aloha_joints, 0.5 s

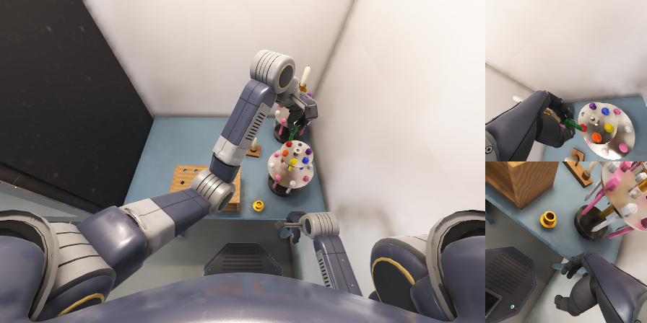R joints -4 -34 1 116 0 -70 4, 213 -191 63, -42 1 -91, 91 0 -42, 41, tips 15 19 124, 24 75 126, 7 74 125, -10 40 66, -22 39 60. L joints -36 53 -2 78 15 -96 -15, 476 -165 370, 0 0 -100, -51 86 0, 14, tips 15 -32 125, 23 -61 125, 6 -61 125, -10 -43 56, -22 -42 51. Torso joints 699. Base. Head 0 59. Camera 100 -1 785, 52 0 -86, 0 -100 0
[-0.630, 0.932, -0.039, 1.360, 0.257, -1.676, -0.267, 0.14, 0.015, -0.032, 0.125, 0.023, -0.061, 0.125, 0.006, -0.061, 0.125, -0.010, -0.043, 0.056, -0.022, -0.042, 0.051, -0.072, -0.595, 0.018, 2.022, 0.001, -1.213, 0.063, 0.42, 0.015, 0.019, 0.124, 0.024, 0.075, 0.126, 0.007, 0.074, 0.125, -0.010, 0.040, 0.066, -0.022, 0.039, 0.060, 0.699, 0.000, 0.000, 0.000, 0.000, 1.028]

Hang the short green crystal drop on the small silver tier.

[-0.682, 0.977, -0.060, 1.153, 0.236, -1.496, -0.248, 0.01, 0.016, -0.044, 0.121, 0.022, -0.055, 0.123, 0.006, -0.054, 0.123, -0.011, -0.042, 0.056, -0.022, -0.042, 0.051, -0.072, -0.596, 0.018, 2.022, 0.002, -1.213, 0.063, 0.42, 0.015, 0.018, 0.124, 0.024, 0.075, 0.126, 0.007, 0.074, 0.125, -0.010, 0.040, 0.065, -0.021, 0.039, 0.059, 0.699, 0.000, 0.000, 0.000, 0.000, 1.027]
